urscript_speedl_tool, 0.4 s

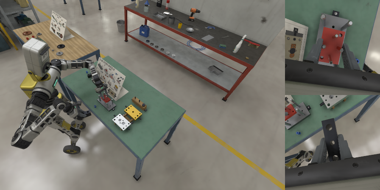R -369 947 580, 44 86 23, 46 0 -89, 26. L -289 1141 908, 32 90 -30, -68 0 -73, 43. Base. Camera 2108, 5 77 64, 100 -7 0

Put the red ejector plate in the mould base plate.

speedl(in_tool([0.000, 0.000, 0.000, 0.00, 0.00, 0.00]), a=5) # right
rq_move(224) # right
speedl(in_tool([-0.017, 0.000, 0.035, 0.00, 0.00, 0.00]), a=5) # left
rq_move(181) # left
set_base([0.000, 0.000, 0.000])
